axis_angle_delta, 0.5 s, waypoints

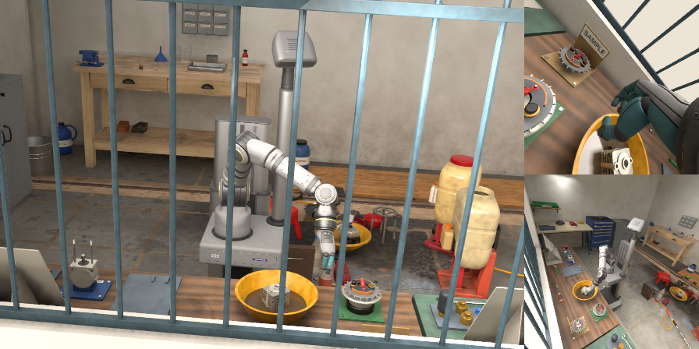R 464 326 950, 0 0 -100, 100 2 0, 13, tips 14 21 90, 14 57 91, 5 36 62. Base. Camera 1966 224 1796, -93 -6 -35, -9 99 5

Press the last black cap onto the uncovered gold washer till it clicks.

position: 1.5 -20.0 0.0; rotation: -0.47 0.29 0.83 0.7; thumb: 0.0 0.0 0.0; index: 0.0 -0.1 0.0; middle: 0.0 0.0 0.0
base: 0.0 0.0 0.0
